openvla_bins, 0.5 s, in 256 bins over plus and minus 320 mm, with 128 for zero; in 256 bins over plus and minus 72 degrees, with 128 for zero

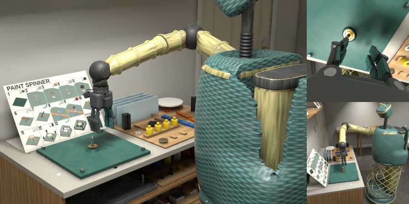R -210 99 1780, 1 95 30, 71 -21 67, 60. Base. Camera 731, -1 -96 -29

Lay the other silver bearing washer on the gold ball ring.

181 127 146 128 128 128 136 128 128 128
